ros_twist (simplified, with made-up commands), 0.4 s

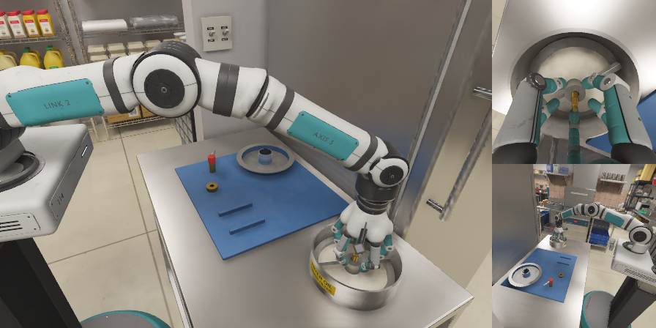R 769 -147 887, 0 0 -100, 7 100 0, 51, tips 0 -33 147, 32 -10 147, 19 27 146, -20 27 146, -33 -10 147. Base. Camera 422 -547 1435, 17 82 -54, 98 -21 0

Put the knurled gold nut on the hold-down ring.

twist: {linear: {x: -0.061, y: 0.084, z: 0.115}, angular: {x: -0.02, y: 0.01, z: 0.33}}
gripper: {position: 0.051}
thumb: {thumb_x: 0.000, thumb_y: 0.000, thumb_z: 0.000}
index: {index_x: 0.000, index_y: 0.000, index_z: 0.000}
middle: {middle_x: 0.000, middle_y: 0.000, middle_z: 0.000}
ring: {ring_x: 0.000, ring_y: 0.000, ring_z: 0.000}
little: {little_x: 0.000, little_y: 0.000, little_z: 0.000}
cmd_vel: {linear: {x: 0.000, y: 0.000}, angular: {z: 0.000}}
